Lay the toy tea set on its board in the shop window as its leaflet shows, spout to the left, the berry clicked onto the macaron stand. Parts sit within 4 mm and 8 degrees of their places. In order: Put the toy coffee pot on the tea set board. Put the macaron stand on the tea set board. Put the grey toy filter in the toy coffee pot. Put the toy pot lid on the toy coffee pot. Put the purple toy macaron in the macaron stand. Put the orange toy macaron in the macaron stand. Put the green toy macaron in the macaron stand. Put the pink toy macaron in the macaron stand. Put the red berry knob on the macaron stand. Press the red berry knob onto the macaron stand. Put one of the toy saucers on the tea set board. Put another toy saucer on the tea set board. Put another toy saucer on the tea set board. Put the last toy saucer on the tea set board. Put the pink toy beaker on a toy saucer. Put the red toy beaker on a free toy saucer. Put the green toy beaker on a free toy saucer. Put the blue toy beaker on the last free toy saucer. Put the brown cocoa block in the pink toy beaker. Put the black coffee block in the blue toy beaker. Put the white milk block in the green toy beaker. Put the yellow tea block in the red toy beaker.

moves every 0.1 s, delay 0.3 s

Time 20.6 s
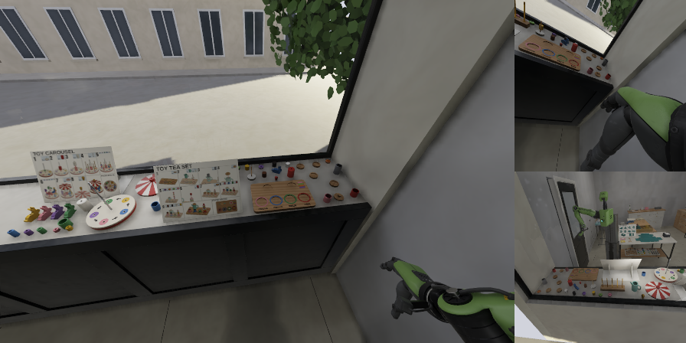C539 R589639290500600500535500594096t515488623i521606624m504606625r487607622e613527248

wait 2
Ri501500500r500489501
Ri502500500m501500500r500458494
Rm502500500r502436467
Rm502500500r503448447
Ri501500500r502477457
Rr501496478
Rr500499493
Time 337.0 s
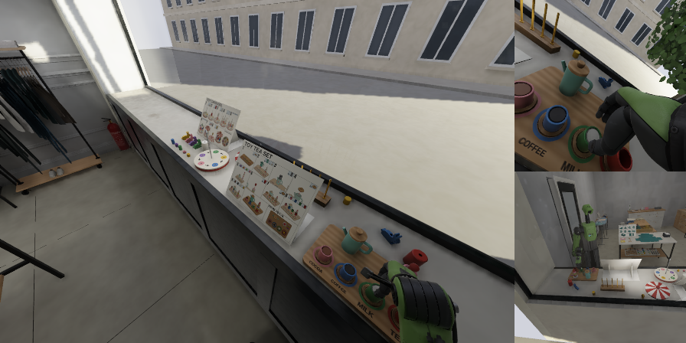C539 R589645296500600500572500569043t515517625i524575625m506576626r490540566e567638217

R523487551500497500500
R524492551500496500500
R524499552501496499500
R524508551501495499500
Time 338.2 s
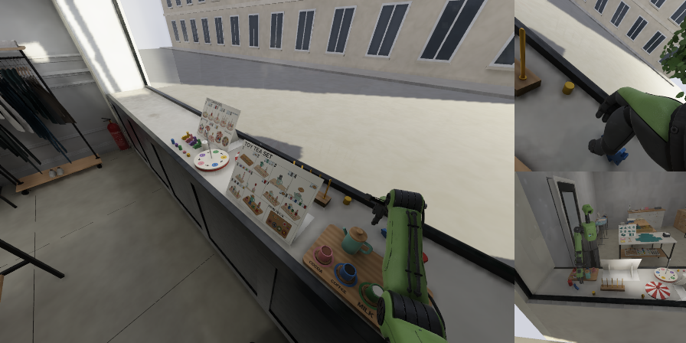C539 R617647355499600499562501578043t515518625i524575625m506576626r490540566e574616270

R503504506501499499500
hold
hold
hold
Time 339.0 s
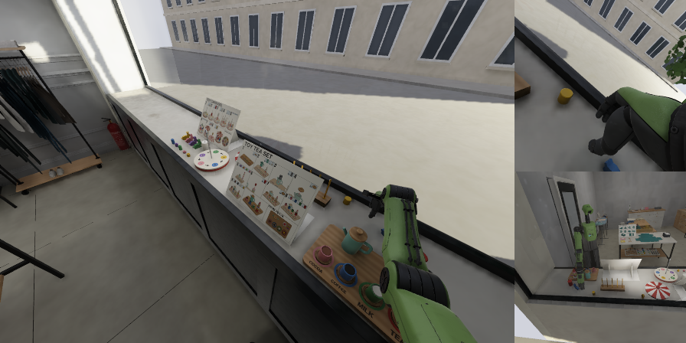C539 R622652366500600500559500581043t515518625i524575625m506576626r490540566e576605279

hold
hold
B504500505
B516500518
B530501533
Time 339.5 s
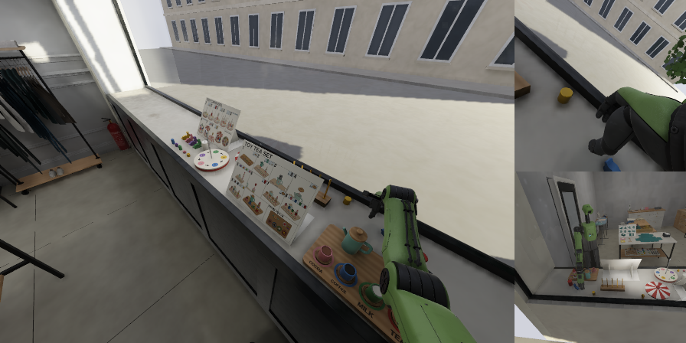C539 R622652365500600500559500581043t515518625i524575625m506576626r490540566e576605279

R500503505 B537501542
B531501536
B516501519
R499495494
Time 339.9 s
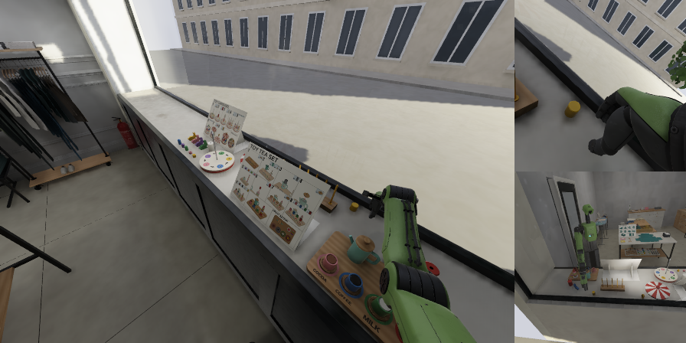C538 R622652366500600501559499581043t515518625i524575625m506576626r490540566e577605277

hold
R499495494
hold
hold
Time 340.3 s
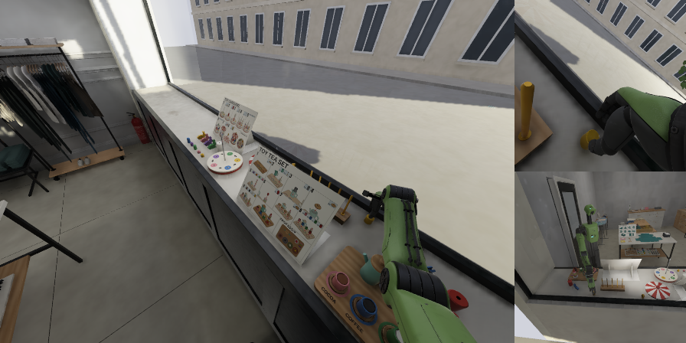C539 R622652366500600500559500581043t515518625i524575625m506576626r490540566e577605280

hold
hold
hold
hold
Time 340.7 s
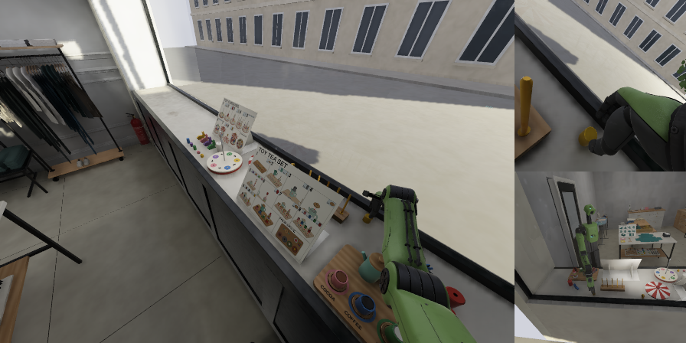C539 R622653365500600500559500581043t515518625i524575625m506576626r490540566e576605278

hold
R500512502
R500520502
R500522501500499500500
